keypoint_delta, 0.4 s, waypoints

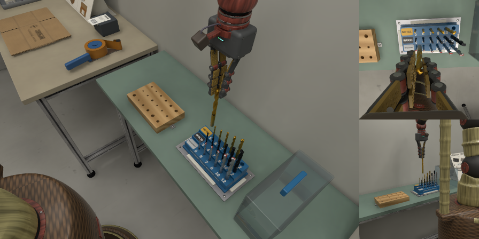R 100 402 433, -1 100 0, 60 1 -80, 11. Camera 1576, -1 77 64, 100 1 0

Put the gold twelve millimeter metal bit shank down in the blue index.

R588485434508501491496500508
